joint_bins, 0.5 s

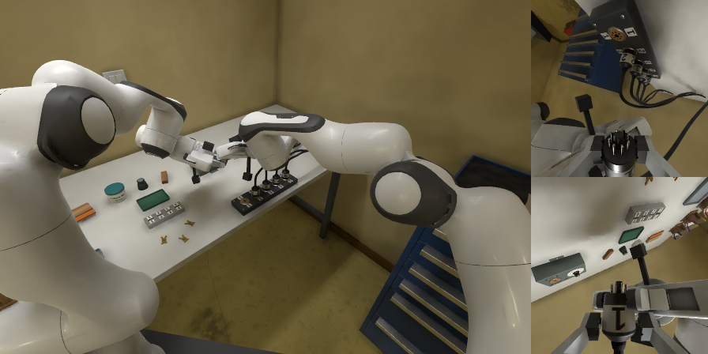R joints 22 49 34 73 45 27 -53, 639 268 1041, 4 87 -49, -82 31 49, 39. L joints -28 14 20 121 69 70 -111, 631 281 1021, 15 -90 -40, 92 28 -29, 31. Camera -78 13 1528, 78 12 -61, 15 -99 0

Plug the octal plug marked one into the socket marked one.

154 115 95 136 118 108 192 125 134 104 133 155 165 81 112 0
